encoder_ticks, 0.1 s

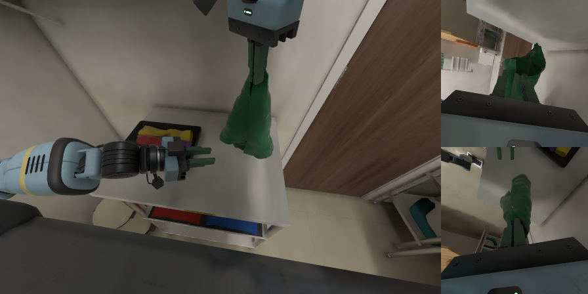R joints 145 7 -92 75 111 -104 117, 494 -17 381, 12 -12 -99, 76 65 1, 2. L joints 80 64 -74 137 47 -21 24, 421 82 182, 44 -84 -33, 89 46 1, 28. Torso joints 432. Base. Head 8 50. Camera 176 11 518, 64 9 -76, 15 -99 0
3700,2131,1003,2900,3308,864,3381,2,2961,2774,1204,3606,2581,1808,2318,28,432,0,0,2048,2143,2613

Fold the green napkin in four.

3700,2130,1003,2899,3309,863,3380,0,2909,2747,1225,3581,2527,1843,2330,28,432,0,0,2048,2143,2613
